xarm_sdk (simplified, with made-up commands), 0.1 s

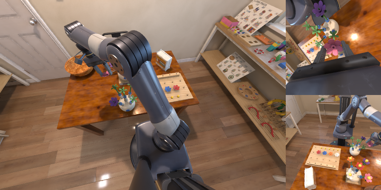R 433 312 315, -23 -26 -94, 17 94 -30, 52. Base. Head -8 60. Camera 7 146 745, 50 -7 -86, -13 -99 0
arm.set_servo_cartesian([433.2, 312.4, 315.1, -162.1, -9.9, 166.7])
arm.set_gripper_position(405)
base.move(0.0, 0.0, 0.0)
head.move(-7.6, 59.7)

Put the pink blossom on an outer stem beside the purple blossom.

arm.set_servo_cartesian([429.9, 312.5, 309.4, -162.0, -10.4, 166.7])
arm.set_gripper_position(348)
